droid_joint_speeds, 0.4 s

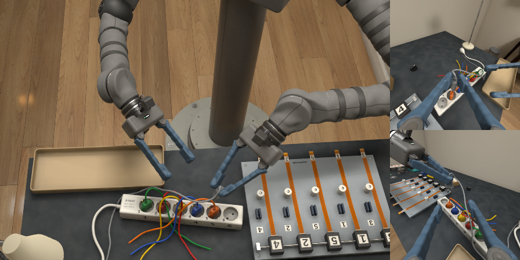R joints 40 9 -44 83 -121 57 -71, 603 162 155, 24 90 -36, 96 -17 23, 68. L joints 34 67 -45 121 46 -51 -123, 606 289 182, 81 -25 -53, -29 -96 -1, 12. Camera 1077 498 1248, -45 -28 -85, -55 83 3

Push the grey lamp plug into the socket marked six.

[0.43, 0.09, -0.34, -0.04, -0.33, 0.38, 0.08, 0.45, -0.06, 0.07, 0.01, -0.01, -0.04, 0.11, -0.01, 1.00]
